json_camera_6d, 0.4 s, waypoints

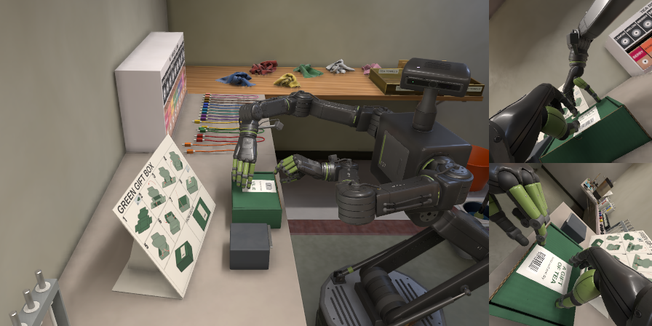R 11 50 1356, -11 89 43, -4 43 -90, 78, tips 15 0 126, 21 94 128, 4 92 128, -13 95 124, -29 93 108. L 120 43 1338, -82 49 29, 57 73 37, 12, tips 15 -28 124, 15 -66 125, 7 -44 74, -10 -40 66, -22 -40 59. Base. Camera 804, 2 -87 -49
{"right": {"position": [0.011, 0.050, 1.356], "rotation": [0.993, 0.115, 0.011, -0.040, 0.432, -0.901], "gripper": 0.078, "thumb": [0.015, 0.000, 0.126], "index": [0.021, 0.094, 0.128], "middle": [0.004, 0.092, 0.128], "ring": [-0.013, 0.095, 0.124], "little": [-0.029, 0.093, 0.108]}, "left": {"position": [0.120, 0.043, 1.338], "rotation": [0.033, -0.473, 0.881, 0.570, 0.732, 0.372], "gripper": 0.012, "thumb": [0.015, -0.028, 0.124], "index": [0.015, -0.066, 0.125], "middle": [0.007, -0.044, 0.074], "ring": [-0.010, -0.040, 0.066], "little": [-0.022, -0.040, 0.059]}, "base": [0.000, 0.000, 0.000]}

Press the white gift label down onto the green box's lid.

{"right": {"position": [0.008, 0.035, 1.372], "rotation": [0.974, 0.222, 0.047, -0.036, 0.355, -0.934], "gripper": 0.096, "thumb": [0.015, -0.012, 0.123], "index": [0.021, 0.106, 0.124], "middle": [0.004, 0.106, 0.125], "ring": [-0.013, 0.107, 0.122], "little": [-0.028, 0.104, 0.102]}, "left": {"position": [0.119, 0.044, 1.338], "rotation": [0.033, -0.473, 0.881, 0.571, 0.732, 0.372], "gripper": 0.012, "thumb": [0.015, -0.028, 0.124], "index": [0.015, -0.066, 0.125], "middle": [0.006, -0.043, 0.073], "ring": [-0.010, -0.040, 0.065], "little": [-0.022, -0.040, 0.059]}, "base": [0.000, 0.000, 0.000]}
